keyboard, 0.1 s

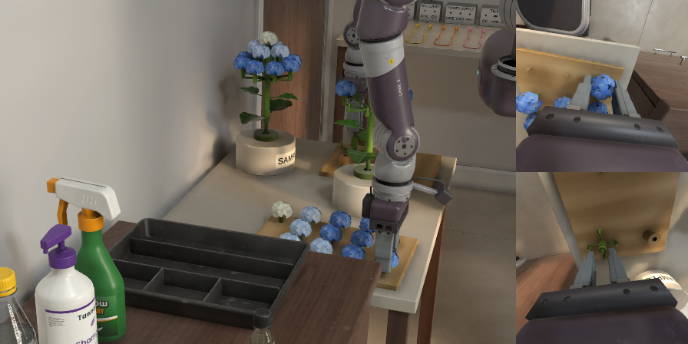R 248 640 1939, 1 100 0, -30 0 -95, 26. L 240 685 1322, 0 100 -1, -35 0 -94, 39. Base. Camera 1446, 1 37 93, 100 -2 0

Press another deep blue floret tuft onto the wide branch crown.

L> r11 x39
